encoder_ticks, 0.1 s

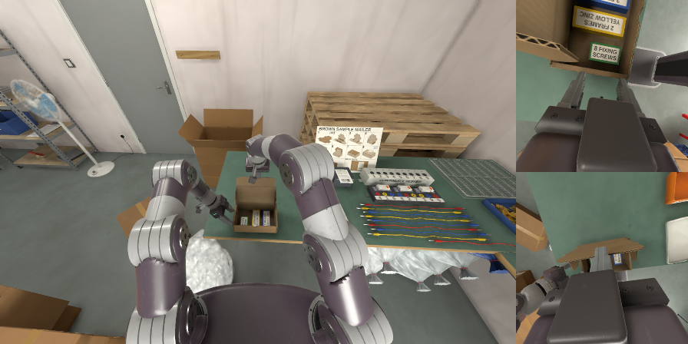R joints -24 43 -3 81 -11 43 32, 575 2 274, 31 -2 -95, -3 -100 1, 0. L joints 7 50 20 85 47 39 -140, 482 140 75, -1 -47 -88, -100 3 0, 59. Torso joints 838. Base. Camera 23 1 837, 71 0 -70, 0 -100 0
1781,2537,2009,2975,1918,2542,2413,0,2133,2616,2278,3019,2585,2495,455,59,838,0,0,2048

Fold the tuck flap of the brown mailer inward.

1777,2528,2020,2998,1915,2520,2422,1,2129,2621,2280,3017,2584,2482,456,60,837,0,0,2048
